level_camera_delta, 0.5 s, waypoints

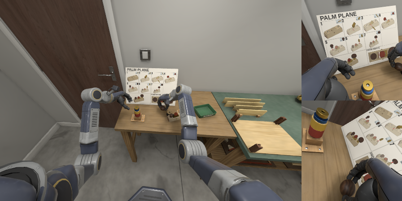R 92 553 515, 1 100 0, -71 0 70, 33, tips 16 21 124, 24 68 126, 6 68 125, -10 42 56, -22 41 51. L -142 464 461, 53 85 -1, -3 0 -100, 54, tips 15 -12 125, 24 -81 126, 6 -81 125, -10 -40 66, -21 -39 59. Base. Head 6 43. Camera 624, 0 68 73, 100 0 0

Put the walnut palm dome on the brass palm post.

R621476467499443500485t501512498i499493499m500496499r499501500l500501499 L500500500500500500501t500500500i500500500m500499500l500500500 B500500500 E500500
